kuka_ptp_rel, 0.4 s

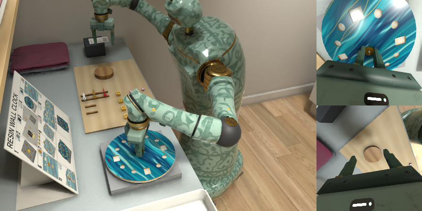R joints 145 62 -102 108 -115 129 -66, 502 -321 164, 1 0 -100, -92 40 -1, 80. L joints 110 73 -77 109 142 -130 -127, 505 389 64, -2 1 -100, 51 86 0, 24. Torso joints 126. Base. Camera 676 1110 820, -25 -76 -60, -95 31 1

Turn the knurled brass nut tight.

L: PTP_REL {A1 -5.83, A2 -0.56, A3 6.99, A4 -0.15, A5 1.00, A6 -3.30, A7 -34.29}
L: GRIP(0.0)
